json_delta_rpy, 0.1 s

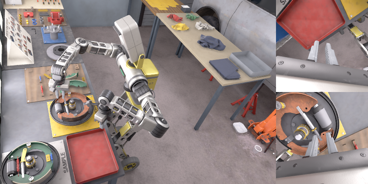R 507 15 158, 0 1 -100, 96 -29 0, 23. L 329 342 234, 0 0 -100, -76 -65 0, 19. Base. Camera 572 998 1165, -38 -62 -68, -91 36 18

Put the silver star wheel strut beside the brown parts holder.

{"right": {"position": {"x": -8.2, "y": 19.0, "z": -1.9}, "rotation": {"roll": -0.2, "pitch": 0.1, "yaw": 5.0}}}
